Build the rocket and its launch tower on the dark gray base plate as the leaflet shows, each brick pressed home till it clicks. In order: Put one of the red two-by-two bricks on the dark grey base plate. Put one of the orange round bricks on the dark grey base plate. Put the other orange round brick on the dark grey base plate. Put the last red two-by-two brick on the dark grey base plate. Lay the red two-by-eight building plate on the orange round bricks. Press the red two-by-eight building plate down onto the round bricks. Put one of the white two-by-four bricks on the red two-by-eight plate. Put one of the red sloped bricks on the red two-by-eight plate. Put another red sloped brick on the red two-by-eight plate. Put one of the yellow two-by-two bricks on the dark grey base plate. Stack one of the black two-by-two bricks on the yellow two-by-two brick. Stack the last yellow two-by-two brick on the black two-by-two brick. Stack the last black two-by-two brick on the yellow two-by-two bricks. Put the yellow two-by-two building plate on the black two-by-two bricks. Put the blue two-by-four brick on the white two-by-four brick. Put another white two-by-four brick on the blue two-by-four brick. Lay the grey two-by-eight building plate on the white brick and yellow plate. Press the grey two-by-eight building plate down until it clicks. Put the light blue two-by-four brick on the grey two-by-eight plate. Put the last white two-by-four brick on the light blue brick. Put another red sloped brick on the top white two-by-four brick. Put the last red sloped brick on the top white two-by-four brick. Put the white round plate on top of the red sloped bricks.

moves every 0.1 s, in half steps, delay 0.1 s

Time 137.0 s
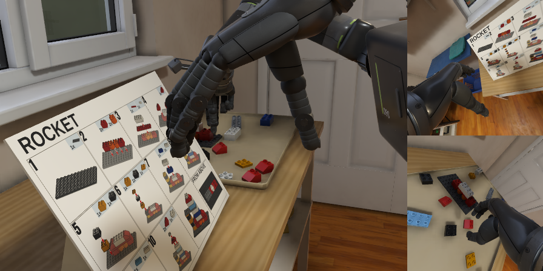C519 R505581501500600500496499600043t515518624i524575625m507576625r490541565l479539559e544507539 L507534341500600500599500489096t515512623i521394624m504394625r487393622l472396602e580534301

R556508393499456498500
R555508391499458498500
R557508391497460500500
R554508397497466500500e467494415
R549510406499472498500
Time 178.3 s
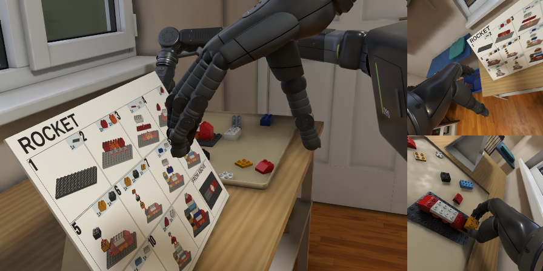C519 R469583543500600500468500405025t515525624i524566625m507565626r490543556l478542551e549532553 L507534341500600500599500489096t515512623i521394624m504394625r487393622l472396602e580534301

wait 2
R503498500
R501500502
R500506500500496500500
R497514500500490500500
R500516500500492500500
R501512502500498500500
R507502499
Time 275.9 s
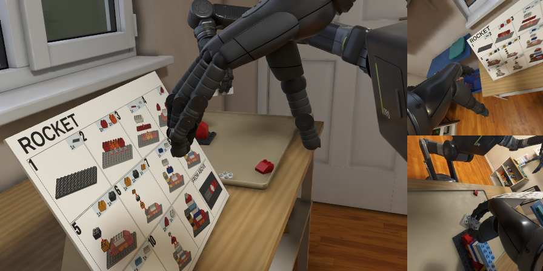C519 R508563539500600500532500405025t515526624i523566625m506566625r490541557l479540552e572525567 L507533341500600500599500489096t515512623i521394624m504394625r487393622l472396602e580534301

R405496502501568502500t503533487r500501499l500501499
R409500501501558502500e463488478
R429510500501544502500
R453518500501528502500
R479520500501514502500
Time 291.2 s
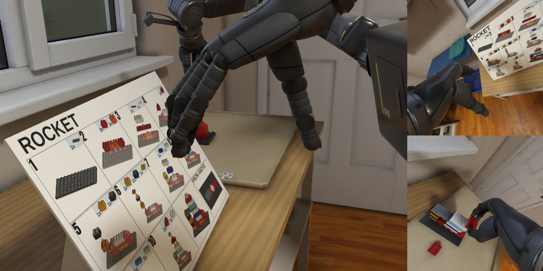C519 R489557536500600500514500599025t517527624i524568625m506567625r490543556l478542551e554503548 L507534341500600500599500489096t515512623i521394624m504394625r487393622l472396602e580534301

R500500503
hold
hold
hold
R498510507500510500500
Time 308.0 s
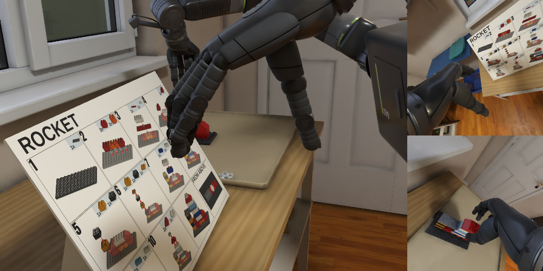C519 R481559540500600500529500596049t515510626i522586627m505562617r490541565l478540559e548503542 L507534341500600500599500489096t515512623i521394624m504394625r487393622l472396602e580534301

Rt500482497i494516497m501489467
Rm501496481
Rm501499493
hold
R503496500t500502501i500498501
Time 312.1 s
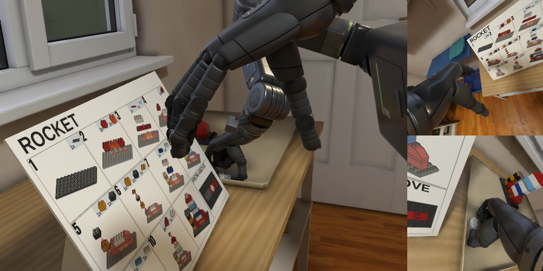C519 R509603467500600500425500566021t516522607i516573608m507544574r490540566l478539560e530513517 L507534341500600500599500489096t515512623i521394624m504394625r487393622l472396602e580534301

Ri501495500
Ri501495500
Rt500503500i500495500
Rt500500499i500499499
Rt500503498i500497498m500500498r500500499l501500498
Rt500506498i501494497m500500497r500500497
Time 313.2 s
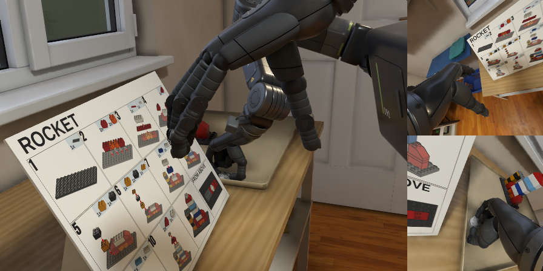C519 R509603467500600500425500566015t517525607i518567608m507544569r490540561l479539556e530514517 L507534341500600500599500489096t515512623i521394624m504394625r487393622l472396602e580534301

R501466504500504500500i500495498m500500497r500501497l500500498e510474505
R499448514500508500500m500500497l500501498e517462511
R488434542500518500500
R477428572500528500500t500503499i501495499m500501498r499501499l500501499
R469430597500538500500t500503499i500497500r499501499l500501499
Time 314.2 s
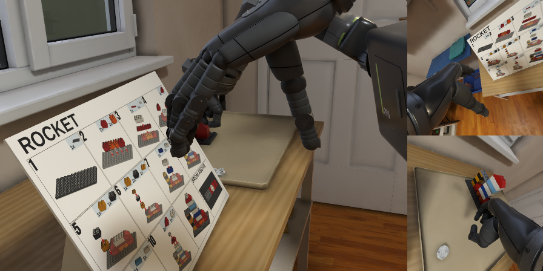C519 R500578495500600499460501592003t517532607i518558608m507544574r490541566l479539560e544502536 L507534341500600500599500489096t515512623i521394624m504394625r487393622l472396602e580534301

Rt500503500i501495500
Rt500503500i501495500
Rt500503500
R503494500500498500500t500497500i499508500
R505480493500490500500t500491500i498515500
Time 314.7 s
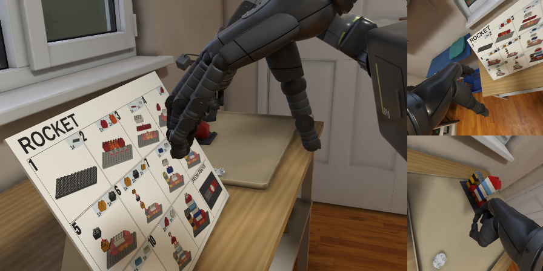C519 R499577497500600500463500593000t517537607i519551608m507544574r490540566l479539560e546501537 L507534340500600500599500489096t515512623i521394624m504394625r487393622l472396602e580534301

R506476479500476500500t499486500i497519499
R512496461500452500500t499486500i498516499
R514522449500432500500t499490500
R516536447498420501500e503514513
R514536452498420501500e507514520
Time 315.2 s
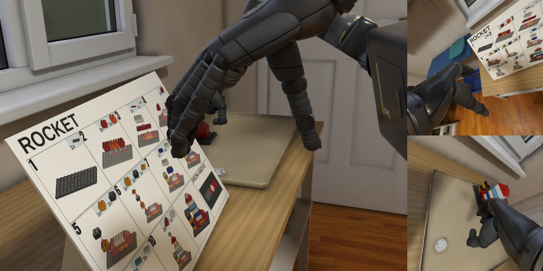C519 R501577489500600501434500575024t516520607i517575607m507544574r490540566l479539560e547501538 L507534340500600500599500489096t515512623i521394624m504394625r487393622l472396602e580534301

R512536453498420501500t500499500e507516520
R514536452500420500500
R514538452500424500500
R512538456498432501500
R510540468497450500500
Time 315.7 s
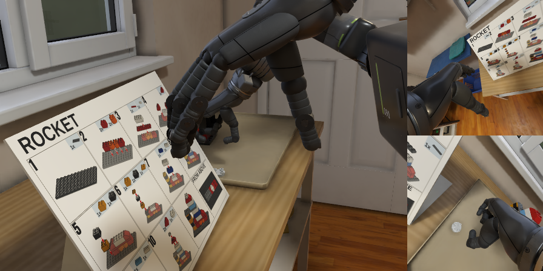C519 R504587478500600501402500521026t516519607i517575607m507544574r490540566l479539560e547506542 L507534341500600500599500489096t515512623i521394624m504394625r487393622l472396602e580534301

R506538482497468500500
R504526492500484500500e493514501
R502512499e496502498
hold
hold
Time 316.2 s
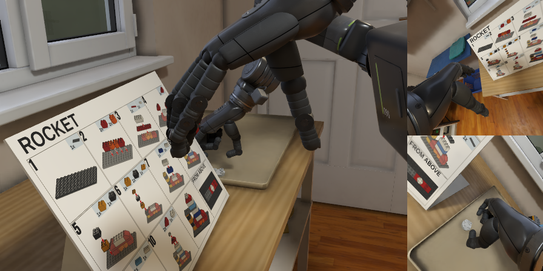C519 R504593474500600501400500500026t516519607i517575607m507544574r490540566l479539560e546511544 L507534341500600500599500489096t515512623i521394624m504394625r487393622l472396602e580534301

hold
R503500500498500501500
R503502497
R505508496497498500500
R503516497
R502524499
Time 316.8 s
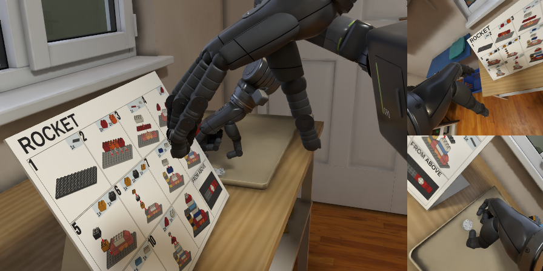C519 R505594473500600500400500500026t516519607i517575607m507544574r490540566l479539560e546511544 L507534341500600500599500489096t515512623i521394624m504394625r487393622l472396602e580534301

R500530500
R501530502
R504528502
R504520502
R501514502t500503500i500498501
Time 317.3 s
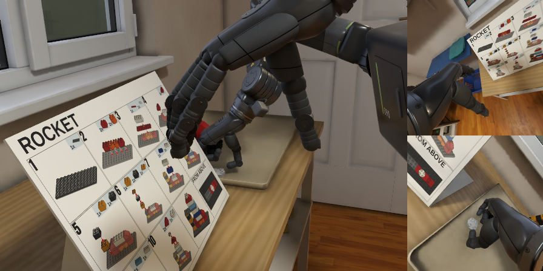C519 R505601473500600499400500500026t516519607i517575607m507544574r490540566l479539560e543516543 L507534341500600500599500489096t515512623i521394624m504394625r487393622l472396602e580534301

Rt500505500i500495501e495498491
R501502502i500495500
Ri501495500
Ri501495500
Ri501495500
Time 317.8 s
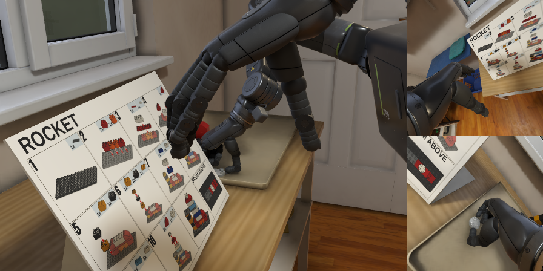C519 R505603473500600499400500500019t516523607i517570608m507544574r490540566l479539560e543517543 L507534340500600500599500489096t515512623i521394624m504394625r487393622l472396602e579534301

Rt501503500i501495500
Rt500500499i500499499
Rt500503498i500497498m500500499r500500499l500500499
Rm500500497r500500497l500500498
Rt500504499i500496499l501500497
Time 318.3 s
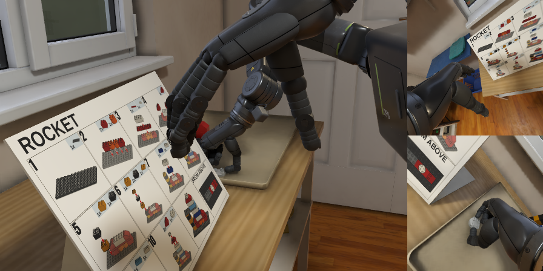C519 R505603473500600499400500500016t517524606i517566607m507544573r490540565l478539559e543517543 L507534341500600500599500489096t515512623i521394624m504394625r487393622l472396602e579534301

Rt500504499i501495499m500500497r500500497
Ri501494498m500500497r500500497l501501498
Rt500505498i501493497m500500497l500500498
R501498502
R501494502t500506498i501492497m500500497r500501498l500500498
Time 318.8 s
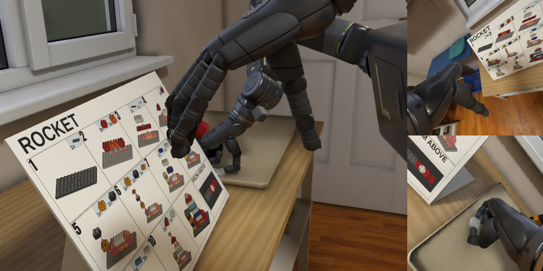C519 R505602473500600499400500500015t517525607i517567608m507544568r490540561l479539555e543517543 L507534341500600500599500489096t515512623i521394624m504394625r487393622l472396602e579534301

R501484502i502491496m500500497r500501498l500501498
R503464503501504502500t501507497i502490496m500500497r499501497
R501442507500514500500
R495418525500532500500t500508496m500501498r500501498l500501498
R488402547500550500500e532444504
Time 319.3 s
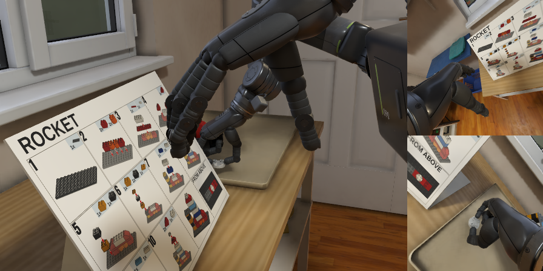C519 R505595474500600499400500505015t517525607i518566608m507544564r490541558l478540553e544513543 L507534341500600500599500489096t515512623i521394624m504394625r487393622l472396602e579534301

R480402569500566500500e536442506
R476412586500576500500m500500499r499501499l500501499e535450507
R473432596502580499500e525468505
R472442600502582499500e518478503
R472452600502582499500e511486501
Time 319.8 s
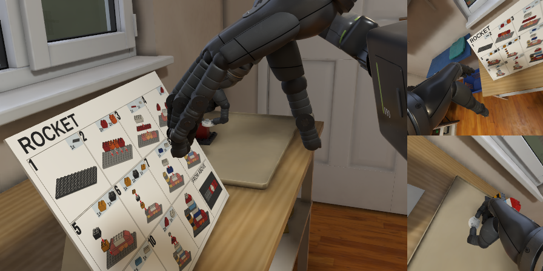C519 R499575491500600499418500557015t517525607i518567608m507545563r490543556l478542551e552502545 L507534341500600500599500489096t515512623i521394624m504394625r487393622l472396602e580534301

R473454601500584500500e508490501
R473458601502584499500e502492496
R473456604502584499500e499492493
R470454607502582499500e496494493
R469452610501580502500e494498492
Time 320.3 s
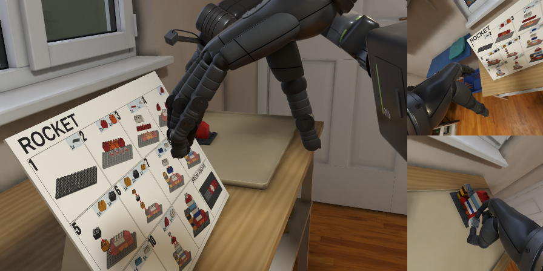C519 R493565515500600499472501596015t517525607i518567608m507545563r489543556l478542551e554500546 L507534341500600500599500489096t515512623i521394624m504394625r487393622l472396602e580534301

R471456611503572500500e491502492
R473466604502562499500e488506492
R477490582500544500500
R487514553501528502500
R495524525501514502500
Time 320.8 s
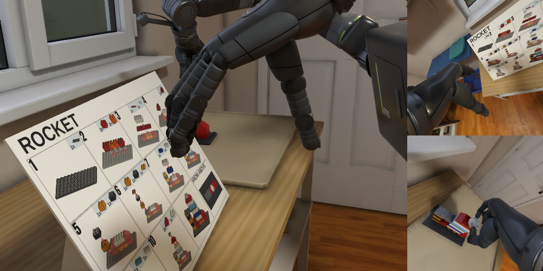C519 R486558538500600499522501598015t517525607i518567608m507545563r489543556l478542551e553500544 L507534341500600500599500489096t515512623i521394624m504394625r487393622l472396602e580534301

R498518510
hold
R503504500
hold
hold
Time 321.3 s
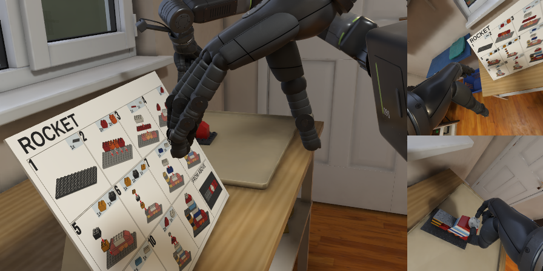C519 R485562539500600500526500597015t517525607i518567608m507545563r489543556l478542551e551503545 L507534341500600500599500489096t515512623i521394624m504394625r487393622l472396602e580534301

hold
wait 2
R503504500503498510500
R503510497507496518500
R505512496
R503508500501500504500
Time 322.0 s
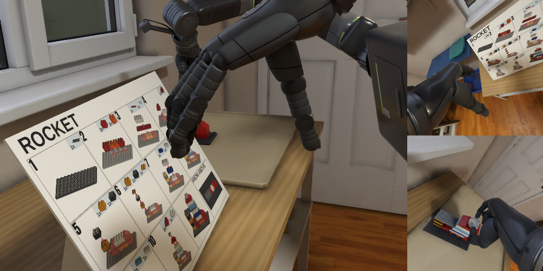C519 R485563539493600503525499597015t517525607i518567608m507545563r489543556l478542551e553503546 L507534341500600500599500489096t515512623i521394624m504394625r487393622l472396602e580534301

R498500504497502497500
R494496505
R497496500
R506498495
R513498497
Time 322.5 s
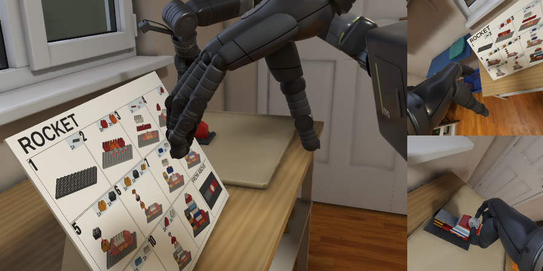C519 R484563539494600502525500597015t517525607i518567608m507545563r489543556l478542551e552503546 L507534341500600500599500489096t515512623i521394624m504394625r487393622l472396602e580534301

R514498504
R502500509
R494500508
R494506502
R502514499e497500497
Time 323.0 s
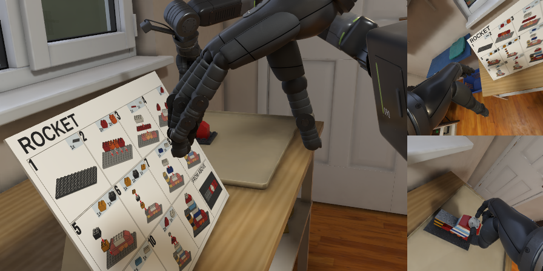C519 R485563540493600502525500597015t517525607i518567608m507545563r489543556l478542551e553503547 L507534341500600500599500489096t515512623i521394624m504394625r487393622l472396602e580534301

R506518498
R506522498
R506522498
hold
R504512499
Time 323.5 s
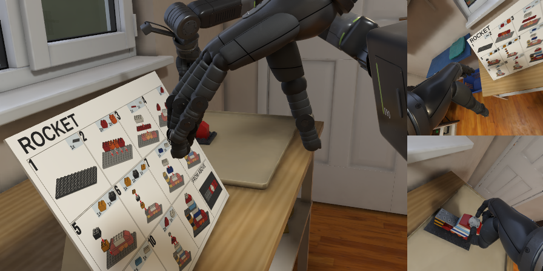C519 R485564539493600503525499597015t518526606i518568607m507545563r489543556l478542551e552503546 L507534340500600500599500489096t515512623i521394624m504394625r487393622l472396602e580534301

R503504500
R503502500
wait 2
R504502499t500505498i501492497
Rt500502499i500497499
R503500500t500499500i500501500
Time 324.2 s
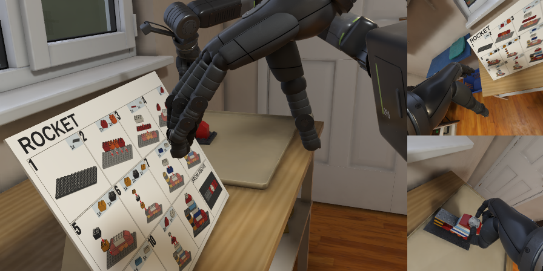C519 R485564539493600502525499597015t517526606i518567607m507545563r489543556l478542551e552503546 L507534341500600500599500489096t515512623i521394624m504394625r487393622l472396602e580534301

Rt500498500
R503498500t500497500i500502500
R503494500t500499500i500501500
R503476500t500497500i500503500
R506458498t498492501i499509500m500499504r500499502l501498502
R517446489t497487508i498514508m500499506r500498506l500499503
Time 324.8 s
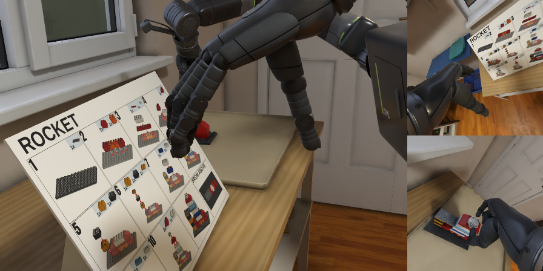C519 R486562539493600502525500597021t517522606i518571607m507545563r489543556l478542551e553503546 L507534341500600500599500489096t515512623i521394624m504394625r487393622l472396602e580534301

R529446481t498486514i498516516m500500506r500499505l501498506
R538450473t499486515i499511515m500500506l500499504e520472499
R541452471t501492510m500500505r500500502e521470498
R542452470t502497504i500503503m499499504r500500502l500500502
R541456471t501500501
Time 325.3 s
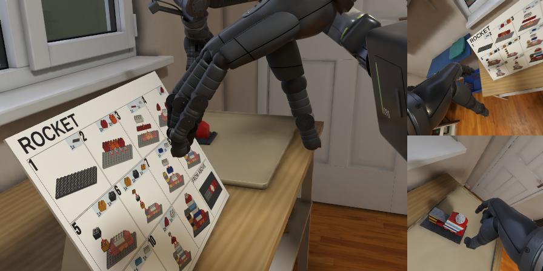C519 R492550534493600502525500597049t515503624i515589624m507544572r490541562l478540557e557497546 L507533341500600500599500489096t515512623i521394624m504394625r487393622l472396602e580534301

R536468475t501498500m500500501r500500502l501500502
R532482479t500498500
R521494488t499499500m500500501r500500502
Rr500499501
Rt499500500
